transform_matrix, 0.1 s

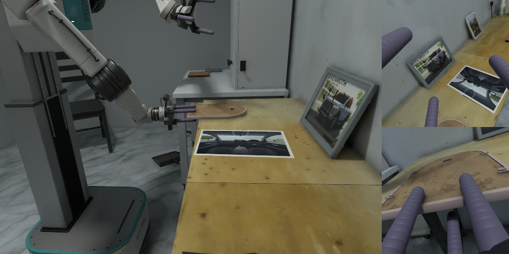R 531 114 4, 100 8 1, 7 -86 50, 57. L 599 59 399, 67 -72 -14, -74 -68 -5, 116. Camera 651 -1023 376, -11 93 -36, 99 10 -5
right matrix: -0.052 0.066 0.996 0.531 0.498 -0.863 0.083 0.114 0.866 0.500 0.012 0.004; gripper: 0.057
left matrix: 0.059 -0.736 0.675 0.599 -0.138 -0.675 -0.724 0.059 0.989 -0.050 -0.142 0.399; gripper: 0.116

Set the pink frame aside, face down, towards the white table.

right matrix: -0.038 0.070 0.997 0.503 0.497 -0.864 0.080 0.112 0.867 0.498 -0.002 0.005; gripper: 0.063
left matrix: 0.058 -0.736 0.675 0.599 -0.139 -0.675 -0.724 0.059 0.989 -0.052 -0.142 0.399
